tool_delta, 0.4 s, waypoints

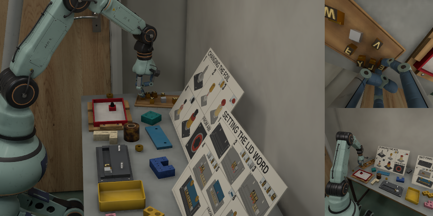R -61 869 2015, 0 100 0, -100 0 -8, 24, tips 0 29 102, 14 7 148, -15 7 147. Base. Camera 901, 1 42 91, 100 -1 0

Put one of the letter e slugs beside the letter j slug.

R500500495500500500485t500500499i489499495m512499495 B500500500
